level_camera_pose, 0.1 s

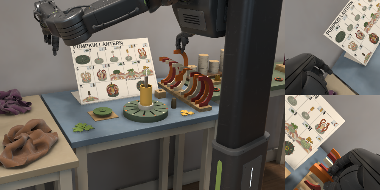R 195 433 1794, -1 100 1, -52 -2 86, 2, tips 13 33 104, 19 47 105, 5 47 105, -9 35 47, -18 35 43. L -344 361 1476, 0 100 0, 10 0 -100, 45, tips 13 0 104, 13 -79 105, 6 -37 62, -8 -34 55, -18 -32 50. Base. Camera 1472, 0 35 94, 100 -1 0
R549608698499600501448498586002t500500500i500500500m500500500r500500500l500500500 L414590619500600500510500400045t500500500i500500500m500500500r500500500l500500500 B500500500

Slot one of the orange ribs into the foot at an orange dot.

R541593693498600500431499572000t501512496i500495498m500495497 L414590619500600500510500400046l500500499
